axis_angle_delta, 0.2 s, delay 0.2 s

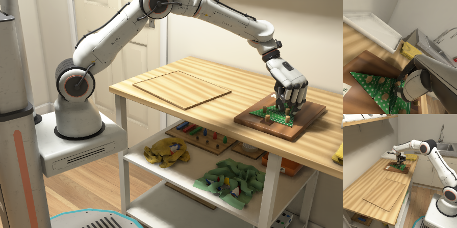R 714 -363 47, -1 -2 -100, 14 -99 2, 9, tips 21 45 176, 22 89 178, 10 61 98, -14 57 88, -30 54 80. Camera -398 -1090 639, 55 71 -44, 79 -61 1

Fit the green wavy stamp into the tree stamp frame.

position: -0.5 -0.3 2.5; gripper: 0.9; thumb: 0.0 0.0 0.0; index: 0.0 0.0 0.0; middle: -0.1 0.0 0.6; ring: 0.0 0.0 0.5; little: 0.1 0.1 0.3
